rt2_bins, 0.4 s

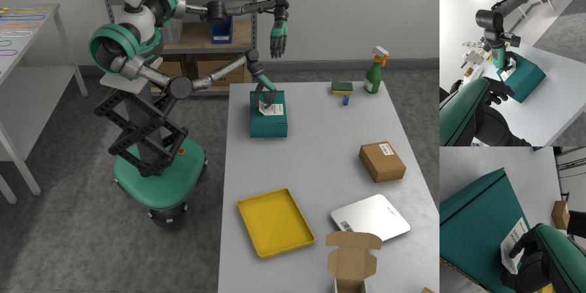R 606 -32 838, -12 -55 -83, 94 21 -27, 13, tips 15 24 124, 16 63 123, 6 43 73, -10 40 65, -21 39 58. L 597 277 924, 9 -17 -98, -1 98 -17, 84, tips 15 3 125, 21 -96 126, 4 -96 125, -13 -96 122, -27 -96 107. Base. Camera 895 -1363 1917, -25 67 -70, 95 30 -6

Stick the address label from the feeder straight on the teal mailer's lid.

0 124 127 129 128 127 129 171 128 128 129 128 137 128 128 128 128 128 128 128 128 128 128 128 128 128 128 128 128 33 128 128 128 128 128 128 128 128 128 128 128 128 128 128 128 128 128 128
